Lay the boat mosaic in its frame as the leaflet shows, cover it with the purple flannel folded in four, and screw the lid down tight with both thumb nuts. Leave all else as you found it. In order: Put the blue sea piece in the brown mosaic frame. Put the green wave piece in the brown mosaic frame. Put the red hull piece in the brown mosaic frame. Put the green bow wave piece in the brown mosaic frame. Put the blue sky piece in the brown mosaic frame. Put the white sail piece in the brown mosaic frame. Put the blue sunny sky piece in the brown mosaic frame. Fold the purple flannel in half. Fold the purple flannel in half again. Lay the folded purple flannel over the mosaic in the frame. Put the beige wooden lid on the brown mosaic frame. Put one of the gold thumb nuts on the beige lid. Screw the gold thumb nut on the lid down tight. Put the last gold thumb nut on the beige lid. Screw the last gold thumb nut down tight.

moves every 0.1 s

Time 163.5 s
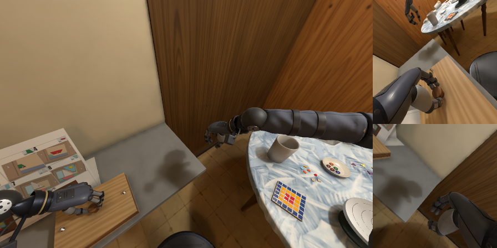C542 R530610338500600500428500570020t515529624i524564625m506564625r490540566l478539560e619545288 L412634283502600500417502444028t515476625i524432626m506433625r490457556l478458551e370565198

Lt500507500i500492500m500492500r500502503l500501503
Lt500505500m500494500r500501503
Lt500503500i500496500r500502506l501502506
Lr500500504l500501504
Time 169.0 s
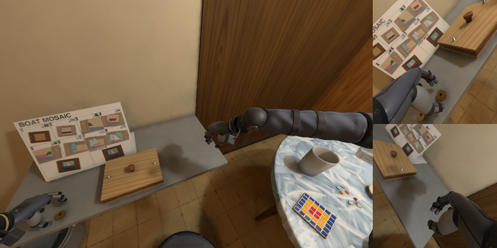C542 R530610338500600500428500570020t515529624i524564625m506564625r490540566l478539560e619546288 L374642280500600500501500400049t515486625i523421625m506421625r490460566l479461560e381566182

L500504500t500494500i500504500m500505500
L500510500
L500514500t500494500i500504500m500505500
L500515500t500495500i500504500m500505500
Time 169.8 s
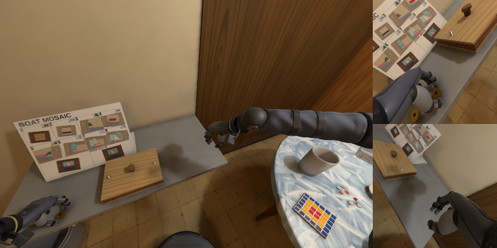C542 R530610338500600500428500570020t515529624i524564625m506564625r490540566l478539560e619546288 L374649280500600500500500400031t515476625i523429625m506431625r490460566l479461560e379568184

Lt500495500i500505500m500505500
Lt500499500i500507500m500506500
Li500507499m500500499
Li500506499m500500499
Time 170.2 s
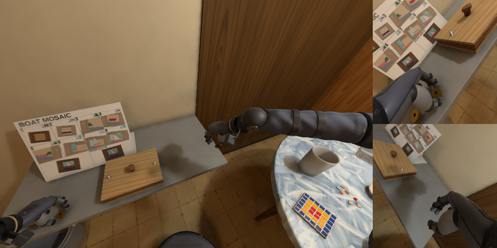C542 R530610338500600500428500570020t515529624i524565625m506564625r490540566l478539560e619546288 L374649281500600500500500400024t515474625i523437626m506435626r490460566l479461560e379568184

Lt500497499i500501499m500502499
Lt501491498i500503499m500505499r500500499l500500499
Lt501487497i499504499m500507498r500500497l501500497
Li499505499
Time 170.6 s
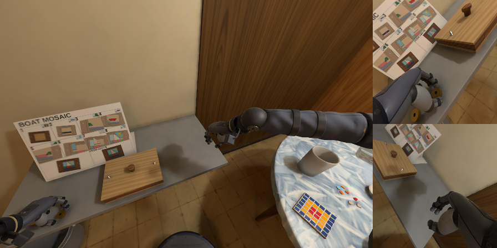C542 R530610338500600500428500570020t515529624i524564625m506564625r490540566l478539560e619546288 L374649280500600500500500400022t515473625i524437625m507435625r490460565l479461559e379568184

L500499500r500500497l501499497
L500494500r500500497l501500497
L500486500i500505498m499507498e503498496
L500475500t501488497r500500497l500500498e505495492
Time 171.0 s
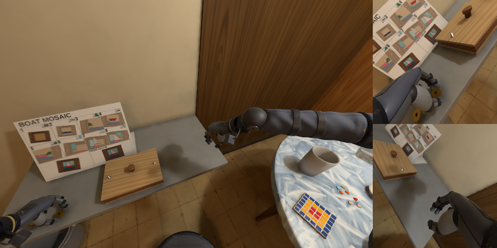C542 R530610338500600500428500570020t515529624i524564625m506564625r490540566l478539560e619546288 L374647280500600500501500400021t515473625i523438625m507435625r490460561l479461555e380567183

L501466500500499500500r500500497l500500498e505491492
L503464505500498500500t501486497i499505499m500507497e502491495
L506467512500495500500t501486496i499506499m500508497r500499498l500499498e498497502
L511477525500490500500e489506516
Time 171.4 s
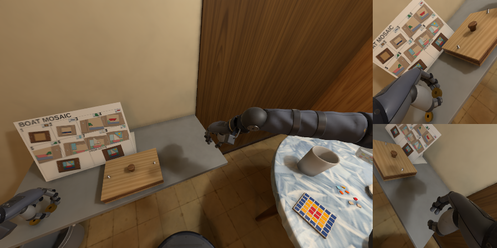C542 R530610338500600500428500570020t515529624i524564625m506564625r490540566l478539560e619545288 L376631283500600500505500400021t515473625i524438625m506436626r491460558l479461553e381564182

L515487537500485500500e480514531
L519495545499482500500r499499499l500499499e473517545
L522499548500479500500e470512558
L528499544500477500500e470501566
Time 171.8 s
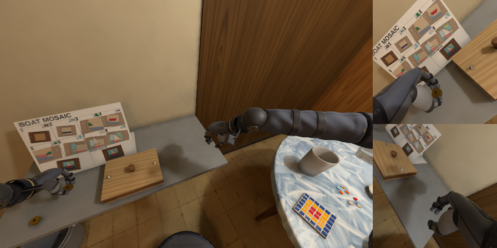C542 R530610338500600500428500570020t515529624i524564625m506564625r490540566l478539560e619545288 L384628301500600499531499405020t515473624i524438625m506436626r490459557l478459551e370570201

L534499535500475500500r500498499l500499499
L537499523500475500500
L538499513500476500500
L538501507501478500500e501454590
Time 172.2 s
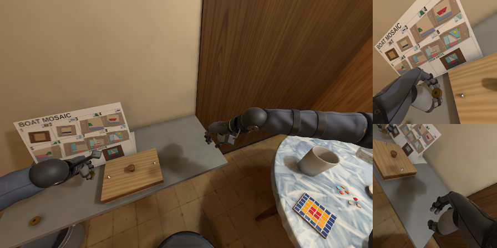C542 R530610338500600500428500570020t515529624i524564625m506564625r490540566l478539560e619545288 L399628312500600499563499422020t515473624i524438625m506436626r490457556l478458550e361557236

L535506505501480500500e513470583
L529510503500485499500e515491561
L516508502500492499500e510501532
L506506500499497500500e504504513
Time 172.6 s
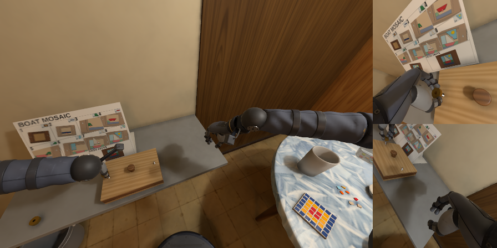C543 R530610338500600500428500570020t515529624i524564625m506564625r490540566l478539560e619545288 L411631314500600500578500438020t515473624i524438625m506436626r490457556l478458550e366550262

hold
hold
hold
hold
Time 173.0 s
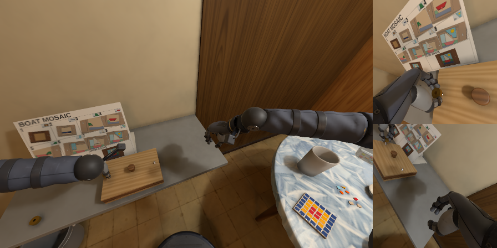C542 R530610338500600500428500570020t515529624i524564625m506564625r490540566l478539560e619545288 L411632314500600500579500438020t515473624i524438625m506436626r490457556l478458550e366550264

L500501500
L500502500
L500503500e498506498
L500504500i498506498m500509496e499509498
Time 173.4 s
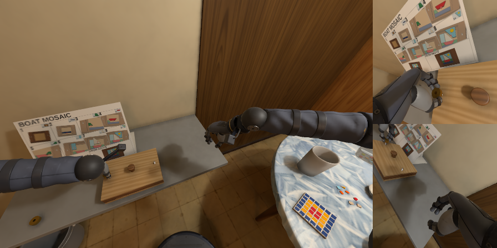C542 R530610338500600500428500570020t515529624i524564625m506564625r490540566l478539560e619545288 L411632314500600500579500438020t515473624i524438625m506436626r490457556l478458550e366552264

L499504500
L500503500
L500503499
hold
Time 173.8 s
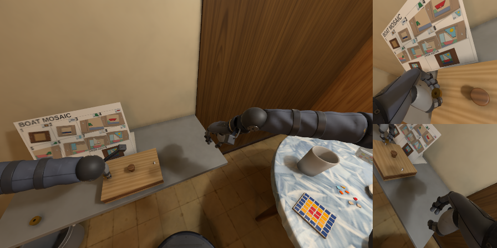C542 R530610338500600500428500570020t515529624i524564625m506564625r490540566l478539560e619546288 L411633315500600500579500438020t515473624i523439625m506437625r490457556l478458550e366553264

hold
hold
hold
L500502499
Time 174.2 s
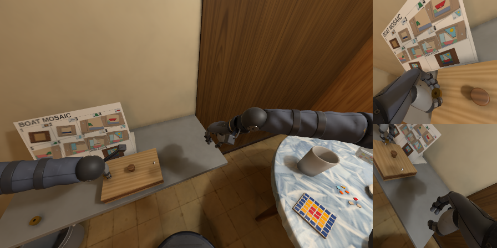C542 R530610338500600500428500570020t515529624i524564625m506564625r490540566l478539560e619545288 L411633315500600500579500438020t515473624i523439625m506437625r490457556l478458550e366553264

L499501499
hold
L500500499
L500500500
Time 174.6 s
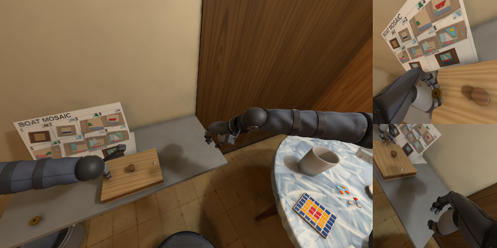C542 R530610338500600500428500570020t515529624i524564625m506564625r490540566l478539560e619545288 L411633314500600500579500438021t515473624i523439625m506437625r490457556l478458550e366553263

L500500501
L501499501
L502499501
L502500501
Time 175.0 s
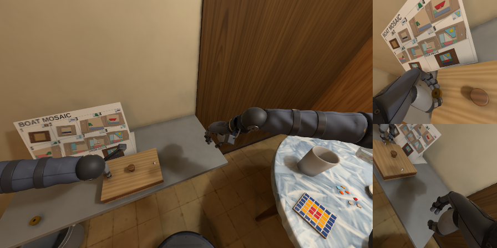C542 R530610338500600500428500570020t515529624i524565625m506564625r490540566l478539560e619545288 L412633315500600500579500438021t515473624i523439625m506437625r490457556l478458550e366553264

L501501500
L500502500
hold
L499502499
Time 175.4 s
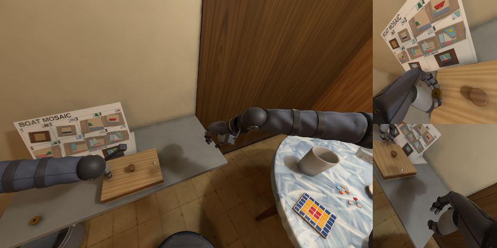C542 R530610338500600500428500570020t515529624i524564625m506564625r490540566l478539560e619545288 L412633315500600500579500438021t515473624i523439625m506437625r490457556l478458550e366553265

hold
L500501498
L499500497
hold
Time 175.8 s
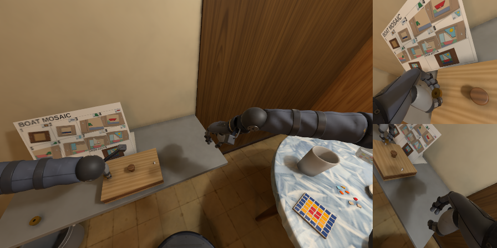C542 R530610338500600500428500570020t515529624i524564625m506564625r490540566l478539560e619545288 L412633314500600500579500438021t515473624i523439625m506437625r490457556l478458550e366553264

L499499498t500486497i500505499
hold
L499501500
hold
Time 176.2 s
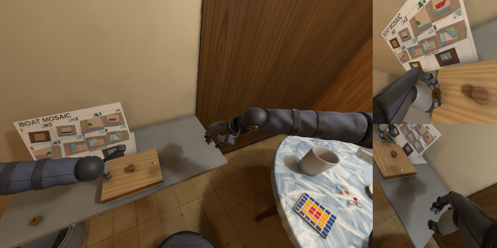C542 R530610338500600500428500570020t515529624i524564625m506564625r490540566l478539560e619545288 L411633314500600500579500438021t515474625i524439625m507437625r490457556l478458550e366553263

L500502500
L500502501
L500501501
L499500501
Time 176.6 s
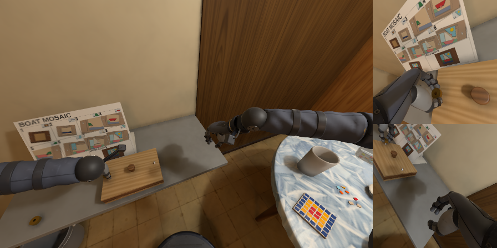C542 R530610338500600500428500570020t515529624i524564625m506564625r490540566l478539560e619545288 L411633314500600500579500438021t515474625i524439625m507437625r490457556l478458550e366553263

hold
L498499502
L498498502
L500500501
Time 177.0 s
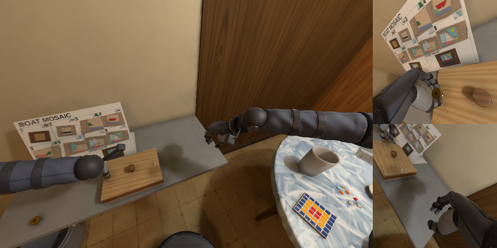C542 R530610338500600500428500570020t515529624i524564625m506564625r490540566l478539560e619545288 L411632315500600500579500438021t515474625i524439625m507437625r490457556l478458550e366553263

L501501500
L501502500
L500502500
L500502500
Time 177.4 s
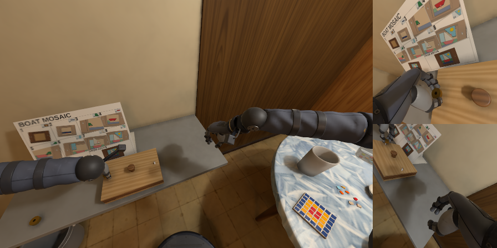C542 R530610338500600500428500570020t515529624i524564625m506564625r490540566l478539560e619545288 L411634315500600500579500438021t515474625i524439625m507437625r490457556l478458550e366553263

hold
L501501500
L500502500
L500502500
